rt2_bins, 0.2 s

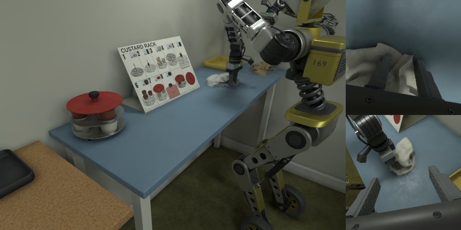R 392 -218 278, 19 74 -65, 97 -25 0, 79. L 364 -2 18, 0 0 -100, -15 99 0, 38. Base. Camera -344 1077 463, 66 -59 -46, -66 -75 0

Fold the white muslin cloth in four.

0 128 128 128 128 128 128 73 128 128 128 128 128 128 167 128 128 128
